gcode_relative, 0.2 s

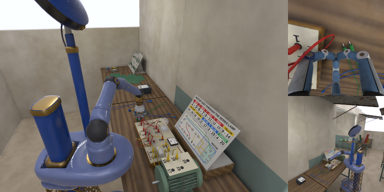R 233 535 47, 0 0 -100, -1 100 0, 5, tips 0 -10 132, 9 5 133, -9 5 132. Base. Camera 310 -622 909, -3 88 -48, 100 4 1

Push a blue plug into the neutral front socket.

G91 G1 X-22.1 Y-9.7 Z-0.7 A0.0 B0.1 C9.2 S5.0
